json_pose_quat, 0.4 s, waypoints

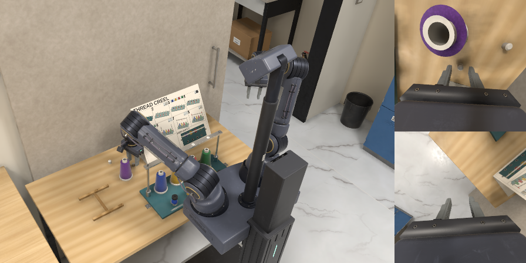R 388 -410 281, 0 0 -100, 64 77 0, 43. L 549 224 34, 0 0 -100, 97 26 0, 40. Base. Camera -703 925 1436, 57 -51 -64, -62 -78 7
{"right": {"position": [0.388, -0.410, 0.281], "rotation": [0.000, -0.342, -0.940, 0.002], "gripper": 0.043}, "left": {"position": [0.549, 0.224, 0.034], "rotation": [0.001, 0.610, 0.792, -0.001], "gripper": 0.040}, "base": [0.000, 0.000, 0.000]}

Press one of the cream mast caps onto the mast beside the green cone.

{"left": {"position": [0.549, 0.224, 0.016], "rotation": [0.000, 0.610, 0.792, -0.001]}}
